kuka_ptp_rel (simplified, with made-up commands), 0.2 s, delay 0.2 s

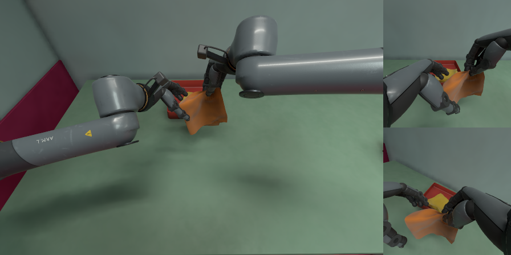R joints 96 72 -89 128 64 -57 93, 561 -50 212, -1 26 -97, 100 1 0, 0, tips 15 41 122, 24 55 125, 6 57 125, -13 50 121. L joints 43 65 -51 136 34 -57 109, 529 24 183, 10 -66 -74, -99 -15 0, 80, tips 17 2 123, 28 -95 125, 6 -95 125, -17 -95 121. Torso joints 585. Base. Head 0 49. Camera 129 0 537, 66 0 -75, 0 -100 0

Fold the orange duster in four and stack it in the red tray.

L: PTP_REL {A1 0.11, A2 -0.27, A3 -0.14, A4 -0.08, A5 -0.15, A6 -0.18, A7 0.07}
L: GRIP(79.6)
